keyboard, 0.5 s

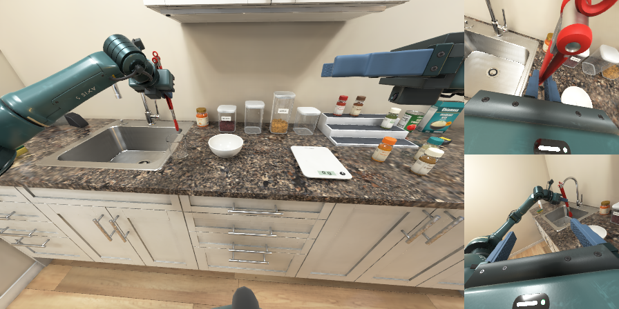R 148 19 252, -93 7 37, 37 11 92, 110. L -230 122 569, -1 55 83, 100 -1 1, 12. Camera 1295, 0 55 84, 100 0 0

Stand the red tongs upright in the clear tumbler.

L> a2 f36 w1 k10 e1 x5
